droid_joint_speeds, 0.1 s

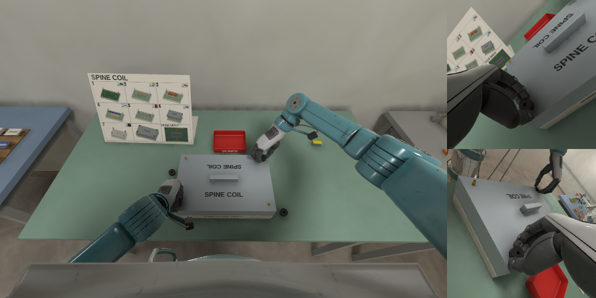R joints 59 21 -66 49 98 -80 -98, 483 -150 104, 0 0 -100, -41 91 0, 20, tips 16 30 124, 24 64 126, 7 64 124. L joints -3 29 -42 132 -11 -83 52, 309 148 104, 0 0 -100, -100 -4 0, 19, tips 14 -28 124, 24 -63 125, 6 -62 125. Torso joints 459. Base. Head 0 53. Camera 101 0 667, 60 0 -80, 0 -100 0

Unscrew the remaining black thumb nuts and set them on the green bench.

[0.05, -0.10, -0.03, -0.15, -0.04, -0.11, -0.09, 0.95, 0.000, 0.000, 0.000, 0.000, 0.000, 0.000, 0.000, 0.000, 0.000, 0.02, -0.05, -0.07, -0.02, -0.13, -0.07, 0.00, 0.96, 0.000, 0.000, 0.000, 0.000, 0.000, 0.000, 0.000, 0.000, 0.000, 0.000, 0.000, 0.000, 0.00, 0.00, 0.00]
